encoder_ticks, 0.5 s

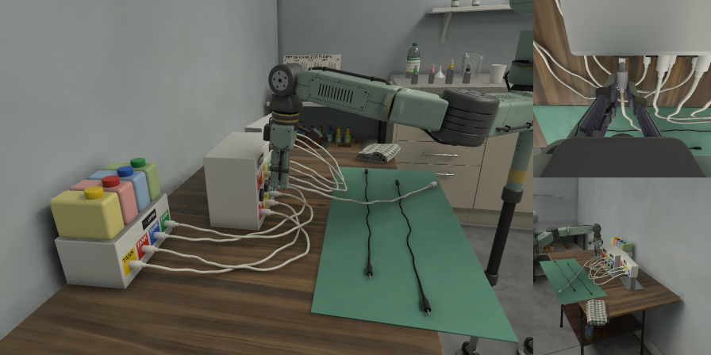R joints -37 95 81 76 -91 -94 -21, 852 -21 886, 9 -4 -100, -32 -95 1, 14. Torso joints 618. Base. Camera 957 809 1229, -8 -92 -37, -99 10 -4
1628,3124,2974,2912,1015,979,1811,14,618,0,0,2048

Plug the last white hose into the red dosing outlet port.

1652,3124,2976,2873,1018,977,1821,0,618,0,0,2048
